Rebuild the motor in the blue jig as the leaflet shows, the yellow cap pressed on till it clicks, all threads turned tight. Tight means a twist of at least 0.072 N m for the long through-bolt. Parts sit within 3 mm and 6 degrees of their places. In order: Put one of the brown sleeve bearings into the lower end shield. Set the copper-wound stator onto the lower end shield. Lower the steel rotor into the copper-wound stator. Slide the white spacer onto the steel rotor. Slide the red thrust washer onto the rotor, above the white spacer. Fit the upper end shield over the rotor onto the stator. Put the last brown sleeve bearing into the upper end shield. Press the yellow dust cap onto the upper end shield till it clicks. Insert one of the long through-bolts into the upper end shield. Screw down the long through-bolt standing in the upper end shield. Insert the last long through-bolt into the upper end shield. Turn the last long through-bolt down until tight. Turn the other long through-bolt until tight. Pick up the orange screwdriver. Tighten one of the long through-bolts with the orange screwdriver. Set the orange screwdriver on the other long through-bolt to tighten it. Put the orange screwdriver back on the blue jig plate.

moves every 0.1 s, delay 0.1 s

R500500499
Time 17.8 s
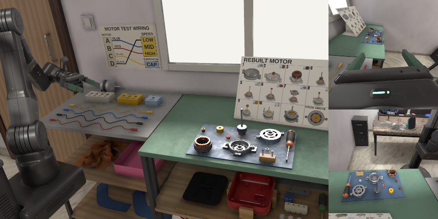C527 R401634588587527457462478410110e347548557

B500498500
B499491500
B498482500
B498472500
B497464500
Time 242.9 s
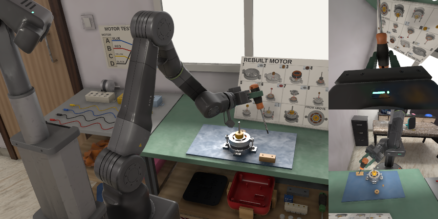C527 R578646547583519552446550568033e486555492

R521514500478486509500
R521515498480491511500
R522517497482496513500
R526522497483501519500
R529528497483505525500
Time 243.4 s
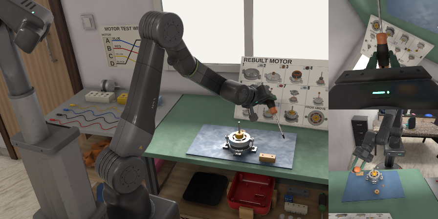C527 R590654547565555552424555536033e494557490

R529533495482507528500
R525535494482508528500
R519534494483507526500
R513531495484506524500
R509528496487505520500
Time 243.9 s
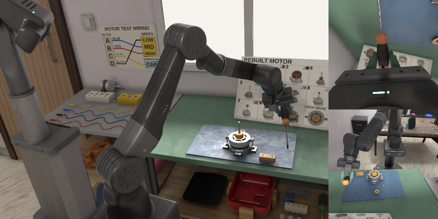C527 R604672544532592523409523534033e513575499

R506527496489505516500
R505532496488504513500
R504539496487503512500
R502539498491502510500
R500531499496501508500
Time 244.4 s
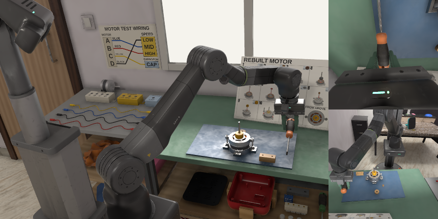C527 R607688543507600502408506538033e525594507

R499519499500501504500
R499511500501501501517
R498503500501500500500
hold
hold
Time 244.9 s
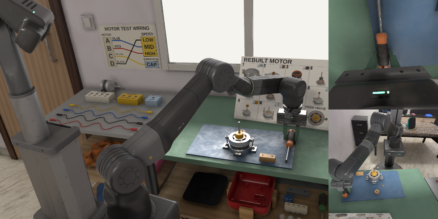C527 R607698542500600500408500539033e529603509

hold
hold
hold
hold
R499487500
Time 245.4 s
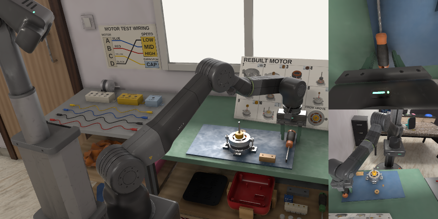C527 R607699542500600500408500540050e529603509

R499473500
R496458498
R491451495500500500540
R483448490500500500540
R476451486500500500540
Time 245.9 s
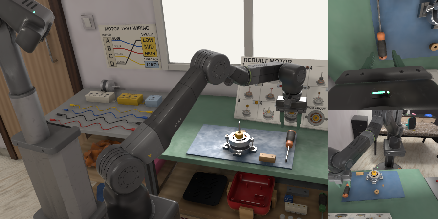C527 R604678541500600500408500540050e523590505

R469456482500500500540
R464461479500500500540
R460465477500500500537
R460470477
R465477480
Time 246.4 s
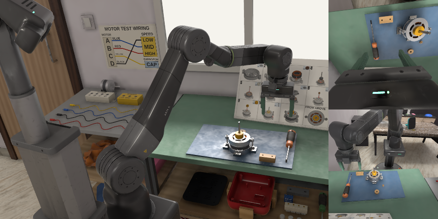C527 R585658530501600501408500539102e506566494

R473484484
R483491489
R490495494
hold
R498498499
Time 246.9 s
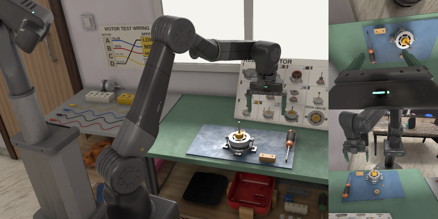C527 R577654525500600500408500540110e499560490

hold
hold
hold
hold
hold
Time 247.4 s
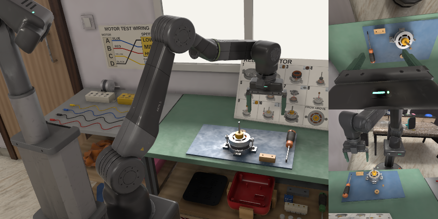C527 R577654525500600500408500540110e499560490

hold
hold
hold
hold
hold
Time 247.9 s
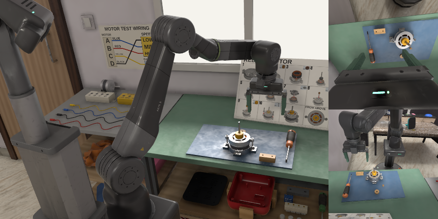C527 R577654525500600500408500540110e499560490

done
